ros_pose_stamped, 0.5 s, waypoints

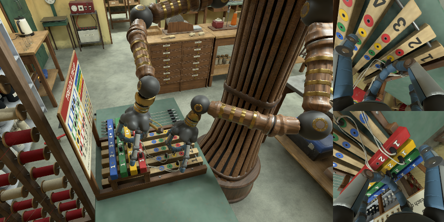R 825 -73 213, 34 -16 -93, 83 -41 37, 0, tips 0 -6 165, 116 0 177, 0 8 166, -115 0 177. L 640 29 96, 33 -17 -93, -83 41 -37, 0, tips 0 7 165, 116 0 177, 1 -8 165, -115 0 177. Base. Camera 1078 470 853, -51 -58 -63, -75 66 -1
right_pose: {position: {x: 0.8250, y: -0.0730, z: 0.2127}, orientation: {x: 0.832, y: 0.520, z: 0.102, w: 0.161}}
right_gripper: {position: 0.0000}
right_thumb: {thumb_x: 0.0000, thumb_y: -0.0056, thumb_z: 0.1649}
right_index: {index_x: 0.1159, index_y: 0.0000, index_z: 0.1767}
right_middle: {middle_x: -0.0004, middle_y: 0.0085, middle_z: 0.1656}
right_ring: {ring_x: -0.1154, ring_y: -0.0001, ring_z: 0.1771}
left_pose: {position: {x: 0.6403, y: 0.0287, z: 0.0959}, orientation: {x: -0.520, y: 0.832, z: -0.162, w: 0.100}}
left_gripper: {position: 0.0000}
left_thumb: {thumb_x: 0.0000, thumb_y: 0.0066, thumb_z: 0.1650}
left_index: {index_x: 0.1158, index_y: 0.0000, index_z: 0.1770}
left_middle: {middle_x: 0.0008, middle_y: -0.0077, middle_z: 0.1652}
left_ring: {ring_x: -0.1152, ring_y: 0.0000, ring_z: 0.1770}
base: {forward: 0.0000, left: 0.0000, turn_left: 0.000}

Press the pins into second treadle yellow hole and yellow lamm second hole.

right_pose: {position: {x: 0.8255, y: -0.0724, z: 0.1882}, orientation: {x: 0.832, y: 0.521, z: 0.101, w: 0.161}}
right_thumb: {thumb_x: 0.0000, thumb_y: 0.0097, thumb_z: 0.1517}
right_index: {index_x: 0.1155, index_y: 0.0000, index_z: 0.1769}
right_middle: {middle_x: 0.0002, middle_y: -0.0148, middle_z: 0.1461}
right_ring: {ring_x: -0.1156, ring_y: -0.0001, ring_z: 0.1765}
left_pose: {position: {x: 0.6416, y: 0.0285, z: 0.0698}, orientation: {x: -0.520, y: 0.833, z: -0.160, w: 0.100}}
left_thumb: {thumb_x: 0.0000, thumb_y: -0.0090, thumb_z: 0.1513}
left_index: {index_x: 0.1154, index_y: 0.0000, index_z: 0.1771}
left_middle: {middle_x: 0.0001, middle_y: 0.0158, middle_z: 0.1455}
left_ring: {ring_x: -0.1161, ring_y: 0.0000, ring_z: 0.1768}
base: {forward: -0.0001, left: 0.0000, turn_left: 0.000}
